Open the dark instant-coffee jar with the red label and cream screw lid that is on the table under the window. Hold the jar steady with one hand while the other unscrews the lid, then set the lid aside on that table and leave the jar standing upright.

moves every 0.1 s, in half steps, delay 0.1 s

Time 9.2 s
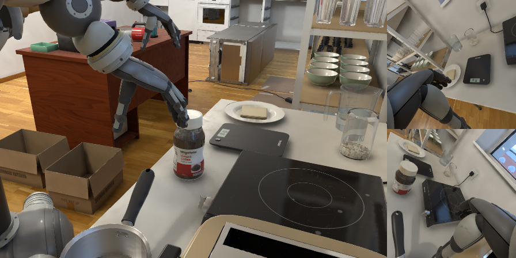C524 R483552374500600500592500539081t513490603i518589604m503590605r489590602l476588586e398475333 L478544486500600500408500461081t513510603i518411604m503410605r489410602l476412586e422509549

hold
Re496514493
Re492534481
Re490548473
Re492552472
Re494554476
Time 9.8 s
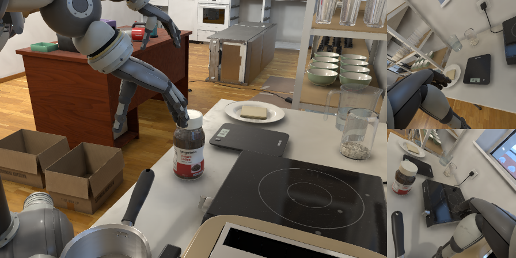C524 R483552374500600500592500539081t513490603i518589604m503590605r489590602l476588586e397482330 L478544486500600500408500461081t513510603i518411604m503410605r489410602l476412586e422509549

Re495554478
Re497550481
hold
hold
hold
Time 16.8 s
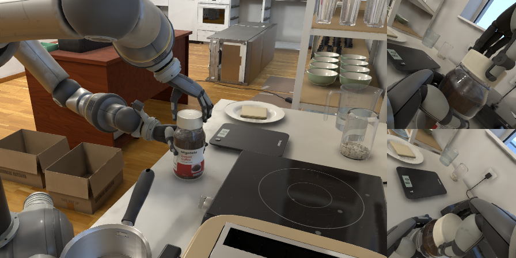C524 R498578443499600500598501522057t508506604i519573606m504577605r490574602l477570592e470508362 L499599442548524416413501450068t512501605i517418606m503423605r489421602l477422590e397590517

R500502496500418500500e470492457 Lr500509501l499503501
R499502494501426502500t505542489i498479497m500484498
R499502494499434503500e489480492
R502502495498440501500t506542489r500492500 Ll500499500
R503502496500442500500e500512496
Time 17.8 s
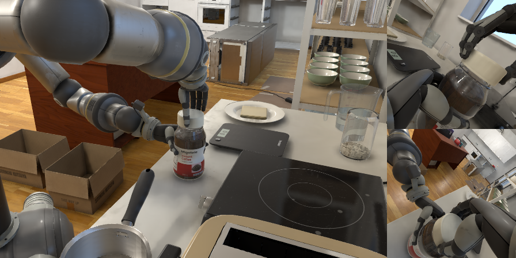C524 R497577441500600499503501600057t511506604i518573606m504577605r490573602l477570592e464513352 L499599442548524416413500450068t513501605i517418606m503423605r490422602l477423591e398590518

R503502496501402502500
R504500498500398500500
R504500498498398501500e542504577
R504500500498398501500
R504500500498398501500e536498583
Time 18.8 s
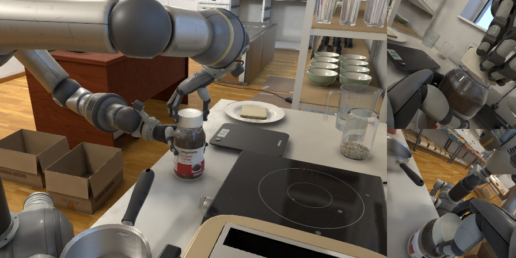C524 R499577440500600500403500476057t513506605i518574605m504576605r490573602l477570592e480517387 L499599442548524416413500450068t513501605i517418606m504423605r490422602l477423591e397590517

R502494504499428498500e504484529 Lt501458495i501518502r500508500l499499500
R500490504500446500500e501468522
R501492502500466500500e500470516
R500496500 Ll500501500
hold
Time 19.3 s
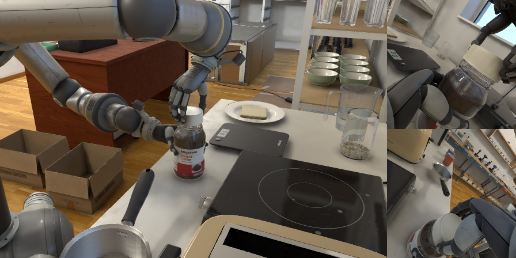C524 R500576441500600500433500425057t513506605i519574605m504576605r490573602l477570592e481512394 L499599442548524416413500450067t512501605i517418606m503423605r489421602l476422591e398590517

hold
R500498500 Lt501460495i501516502
R500488500 Lt500480501i501508502m500506500r500504500
R500474500 Lt500501500i500500501m500500501r500499500l500500501
R500462500 Li500501500m500499500l500499500
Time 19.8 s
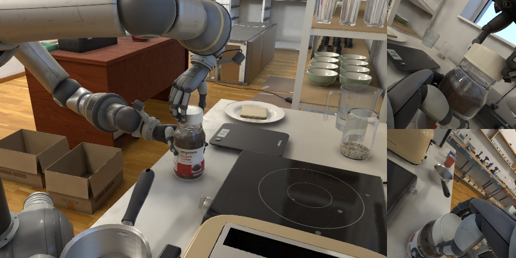C524 R500575441500600500434500425057t513506605i519574605m504576605r490573602l477570592e481511394 L499599442548524416413500450068t512501605i517417606m503423606r489421602l476422590e398590518

R498460496500504500500e496466497 Li500501500r500499500
R491470475500522500500e491464475 Lt500499500m500499499r500499500l500498499
R484482449500546500500e487480441 Lt500500501i500499500m500498500r500498500
R479492423500568500500e479498407 Lt501503500i500497500m500494500r500494500l500495498
R475500411501582502500e468508386 L498500501t502506499i501497499m500489500r500491500l500494497
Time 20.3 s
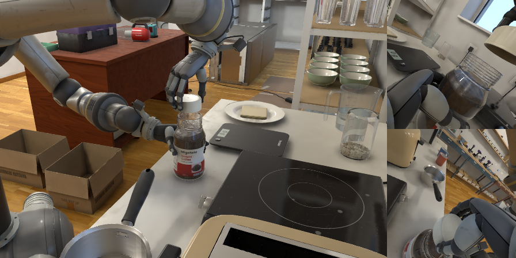C524 R498566436501600500422500437056t513506605i519573606m503576605r490573602l477570592e479505387 L499599442548524416413500450074t511505604i517415605m503421605r489419602l477422590e398590517

R474520414501590502500e458520380 L493496513t502505498i501498499l500493497
R476546422500588500500e455540390 L481492528t502504498i501498499r500496500l500494497
R483580448498576501500e462548421 L469486553t501502500i501496499l499494497
R492606472500562500500e476546456 L459480572t499500500i500496499e464482576
R497614490500548500500e491542482 L455476581t499499501i500497499e458476582
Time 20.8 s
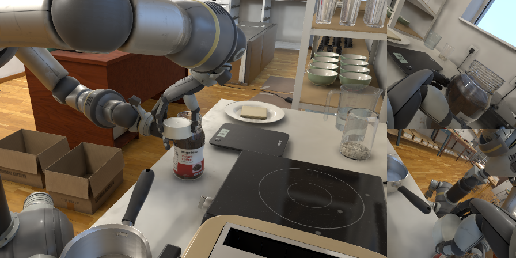C524 R492576415500600500401500511056t513506605i519573606m503576605r490573602l477570592e468512359 L495597448548524416413500450081t514512602i518413605m503410605r489410602l477413587e394589525

R500608496500538500500e498540496 L455476577i500499500e454474575
R500594500502528499500e502534504 L466478559e462478557
R500582500502518499500e506532511 L476486540e474484537
R500570500500508500500e508528514 L490494519
R500556500e508524514
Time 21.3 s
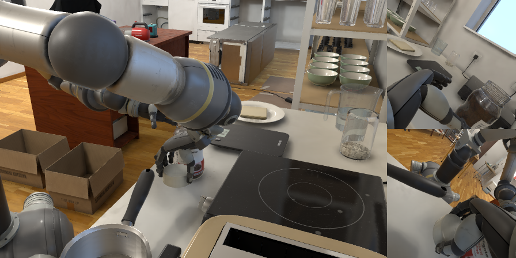C524 R492603414500600500410500543056t513506605i519573606m503576605r490573602l477570592e468522358 L485591466548524416413500450081t513511603i518412604m503410605r489410602l476412586e384583542

R500538500e506516511 L500500500
R500526500
R500512500
R500504500
hold
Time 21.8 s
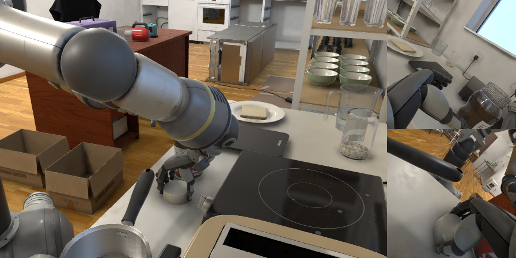C524 R492613414500600500410500544056t513506605i519573606m503576605r490573602l477570592e469527361 L485591467548524416413500450081t513511603i518412605m503410605r489410602l476412586e384583543

hold
R500500500
Ri497478497
hold
hold
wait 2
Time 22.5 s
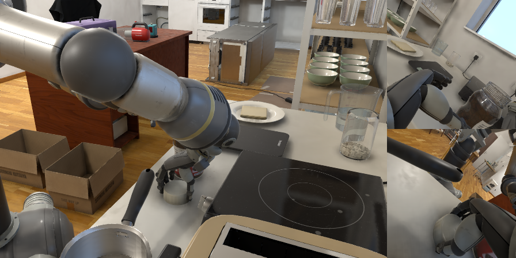C524 R492613414500600500410500544056t513506605i517573605m503576605r489573602l477570592e469527361 L485591466548524416413500450081t513511603i518412605m503410605r489410602l476412586e384583543

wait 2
Rt501531495i499484499m501490499r501495500
Rt500509500i500495500m500497500r500499500
Rt500499500i500501500m500501500r500501500
Rl500501500
Ri500501500m500501500r500501500l500502500
Rt500501500i500501500m500501500r500501500l500502500
Rt500498500i499503500m500504500r500504500
Rt500494499i499508500m501508500r500507500l500507498
Rt500490499i500510500m501509500r500509500l500509497
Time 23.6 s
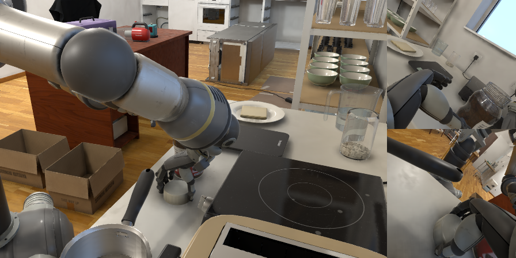C524 R492613414500600500410500544062t513503604i517576605m503579605r489576602l476573592e469527361 L485591466548524416413500450081t513511603i518412605m503410605r489410602l476412586e384583543

Rt500494500l500508497
R500496500l500505498
R500482500t500498500i500503499m500503500r500505500l500505498
R500460500500502500500t500497500l500504498
R500430500i500501500r500502500
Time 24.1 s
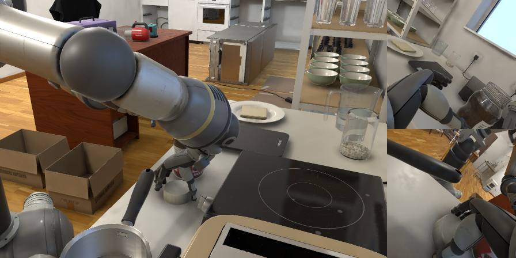C524 R492611414500600500410500544080t513494604i517586605m504588605r489585602l476583588e469526360 L485591466548524416413500450081t513511603i518412605m503410605r489410602l476412586e384583543

R498404496t500499500e482460471
R496392484i500499500m500499500e473458462
R492396472m500498500e468466458
R491420466m500497500e468478461
R493450470
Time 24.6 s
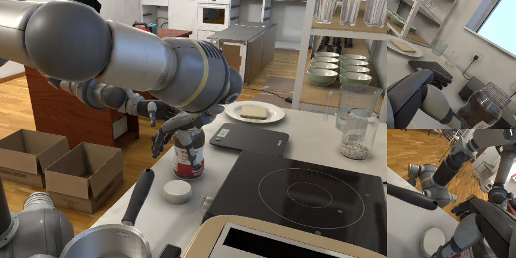C524 R491587410500600500410500544081t513492604i517586605m503589605r489587602l477584588e463517351 L485591466548524416413500451081t513511603i518412605m503410605r489410602l476412586e384583543

R496476484
R500492496
hold
hold
hold
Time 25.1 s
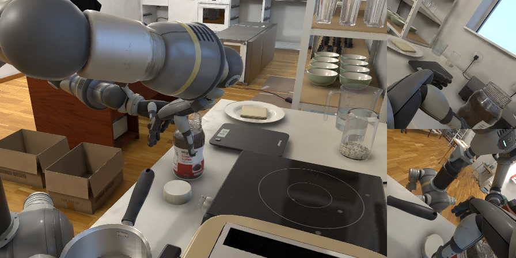C524 R490580406500600500410500544081t513492604i517587605m504587605r489587602l477584588e459515347 L485591466548524416413500450081t513511603i518412605m503410605r489410602l476412586e384583543

hold
R500502500
R499502503
hold
R500500500
hold
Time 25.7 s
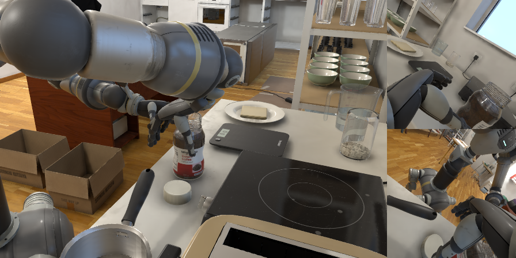C524 R490580407500600500410500544081t513492604i517587605m504587605r489587602l477584588e459515347 L485591466548524416413500450081t513511603i518412605m503410605r489410602l476412586e384583543

hold
hold
hold
hold
hold
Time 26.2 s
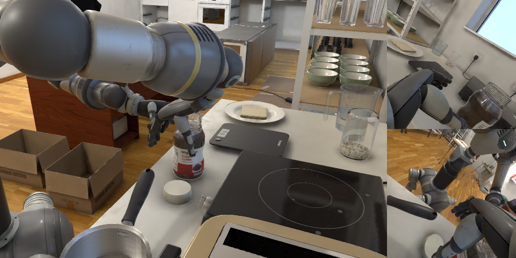C524 R490580407500600500410500544081t513492604i517587605m504587605r489587602l477584588e459515347 L485591466548524416413500450081t513511603i518412605m503410605r489410602l476412586e384583543

hold
hold
hold
hold
hold
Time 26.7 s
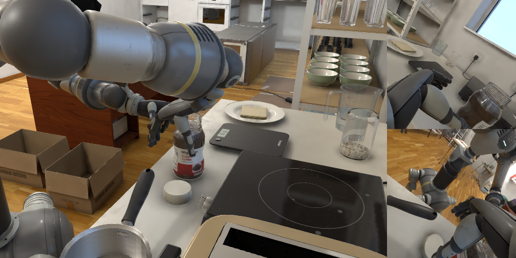C524 R490580406500600500410500544081t513492604i517587605m504587605r489587602l477584588e459515347 L485591466548524416413500450081t513511603i518412605m503410605r489410602l476412586e384583543

done
